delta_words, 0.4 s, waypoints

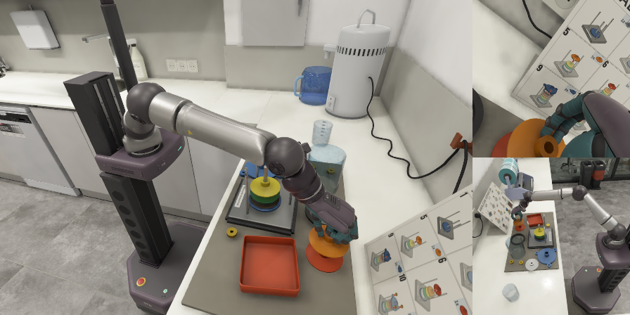R 196 468 346, 2 100 -1, 93 -3 -36, 21, tips 15 28 124, 24 64 125, 6 64 125, -10 43 56, -22 41 51. Base. Camera 567, -3 57 82, 100 5 0

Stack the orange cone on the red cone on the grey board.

R down 39 tipaway 0 close 15t501511497i499494498m500496499r500500500l500500500 B500500500
